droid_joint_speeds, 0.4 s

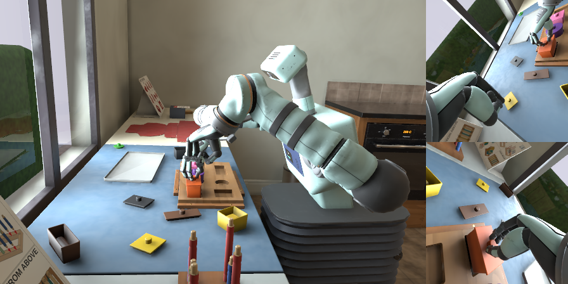R joints 103 33 -62 112 90 -101 95, 485 84 878, -1 0 -100, 81 58 -1, 11, tips 13 27 105, 20 50 105, 6 52 105. L joints 24 97 28 112 135 -95 33, 476 354 1001, 0 0 -100, -87 49 0, 0, tips 18 -37 68, 14 -41 105, 5 -37 63. Torso joints 104. Base. Camera 511 1027 1247, -8 -96 -26, -100 7 5

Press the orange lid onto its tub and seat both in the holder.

[-0.06, 0.03, -0.04, 0.13, -0.15, 0.00, 0.08, 1.00, -0.001, 0.003, 0.001, 0.001, -0.002, 0.000, 0.000, 0.000, 0.000, 0.00, 0.00, 0.00, 0.00, 0.00, 0.00, 0.00, 1.00, 0.000, 0.000, 0.000, 0.000, 0.000, 0.000, 0.000, 0.000, 0.000, 0.000, 0.000, 0.000, 0.000]
